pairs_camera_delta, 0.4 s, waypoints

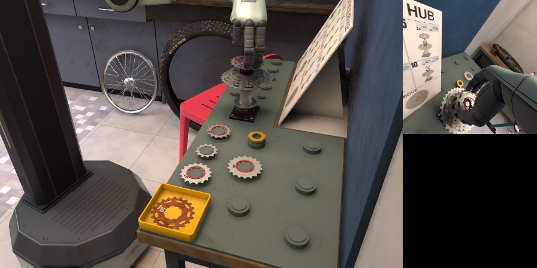R 124 -192 902, 0 82 58, -8 58 -81, 56, tips 19 19 149, 31 91 150, 8 97 150, -14 51 68. Camera 530, -3 -82 -57

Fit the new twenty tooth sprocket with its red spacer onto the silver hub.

position x=-4 y=+3 z=+5 rotation rx=-0.4 ry=+0.9 rz=-1.2 grip=-15 thumb thumb_x=+1 thumb_y=+12 thumb_z=-1 index index_x=-1 index_y=-5 index_z=-1 middle middle_x=+0 middle_y=-7 middle_z=-1 ring ring_x=+0 ring_y=+0 ring_z=+0
